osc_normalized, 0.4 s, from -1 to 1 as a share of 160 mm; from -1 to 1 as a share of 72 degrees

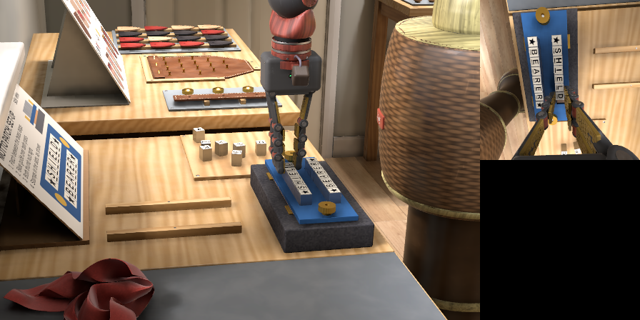R 414 300 75, -1 -1 -100, 99 15 -1, 18. Camera 527 1555 555, -2 -93 -36, -100 2 1

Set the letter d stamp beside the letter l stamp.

[-0.004, 0.006, -0.018, 0.005, -0.002, 0.008, 0.81]
